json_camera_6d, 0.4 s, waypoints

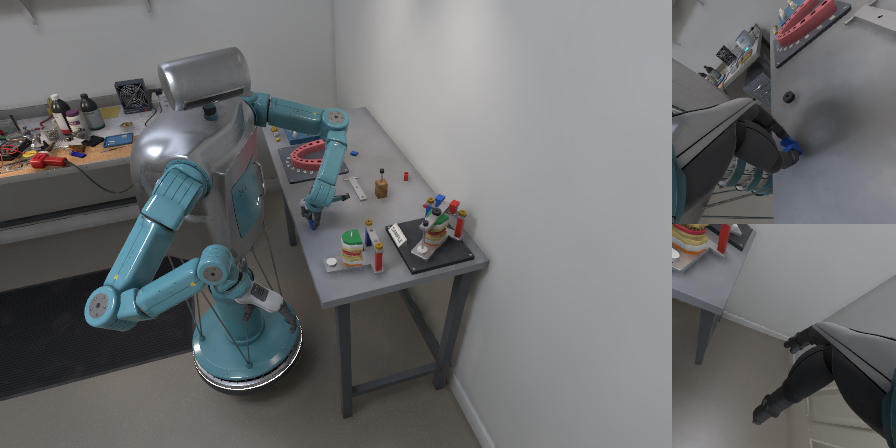R -165 240 1043, -5 75 66, 98 15 -10, 96, tips 15 -12 123, 21 106 124, 4 106 125. L -80 -3 1457, 4 76 65, 56 52 -64, 6, tips 15 -32 124, 17 -63 125, 6 -44 72. Base. Camera 963, -4 -76 -65
{"right": {"position": [-0.165, 0.240, 1.043], "rotation": [0.171, -0.644, 0.745, 0.984, 0.150, -0.096], "gripper": 0.096, "thumb": [0.015, -0.012, 0.123], "index": [0.021, 0.106, 0.124], "middle": [0.004, 0.106, 0.125]}, "left": {"position": [-0.080, -0.003, 1.457], "rotation": [0.826, -0.391, 0.406, 0.562, 0.519, -0.644], "gripper": 0.006, "thumb": [0.015, -0.032, 0.124], "index": [0.017, -0.063, 0.125], "middle": [0.006, -0.044, 0.072]}, "base": [0.000, 0.000, 0.000]}

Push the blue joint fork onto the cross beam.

{"right": {"position": [-0.165, 0.239, 1.043], "rotation": [0.171, -0.645, 0.745, 0.984, 0.150, -0.096], "gripper": 0.096, "thumb": [0.015, -0.012, 0.123], "index": [0.021, 0.106, 0.124], "middle": [0.004, 0.106, 0.125]}, "left": {"position": [-0.080, -0.003, 1.457], "rotation": [0.826, -0.391, 0.406, 0.562, 0.519, -0.644], "gripper": 0.000, "thumb": [0.016, -0.046, 0.120], "index": [0.017, -0.048, 0.120], "middle": [0.007, -0.044, 0.066]}, "base": [0.000, 0.000, 0.000]}
